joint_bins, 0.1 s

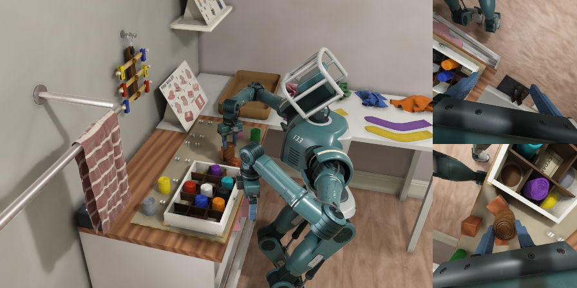R joints 79 67 -70 129 -87 101 -50, 346 -256 151, 0 0 -100, 93 37 0, 41. L joints 113 72 -82 115 -69 114 -132, 351 328 290, -1 -1 -100, 0 100 -1, 110. Torso joints 370. Base. Camera 560 1368 1210, -8 -84 -54, -100 9 0

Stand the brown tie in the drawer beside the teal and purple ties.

132 112 121 126 127 127 141 95 128 128 128 129 128 128 128 255 129 128 128 128
